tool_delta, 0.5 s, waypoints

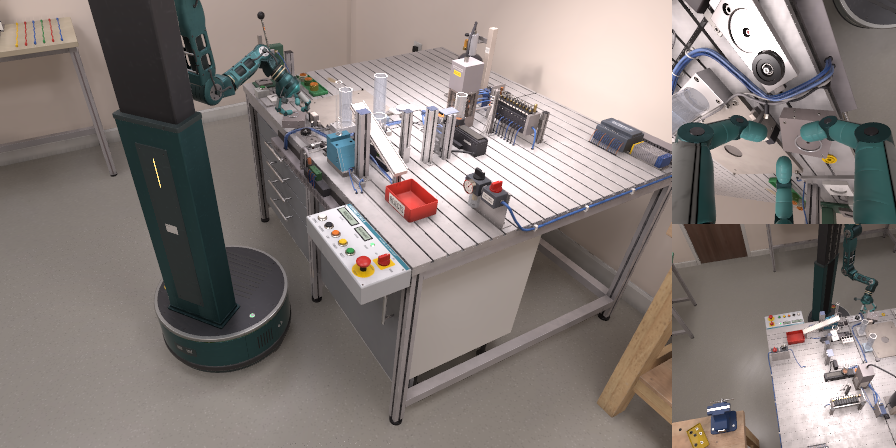R -149 807 1753, 26 94 24, -82 9 56, 41, tips 0 -29 136, 25 14 137, -25 14 136. Base. Camera 887, 0 61 79, 100 1 0

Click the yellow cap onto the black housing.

R439635548485538467499t500500500i500500500m500500500 B500500500
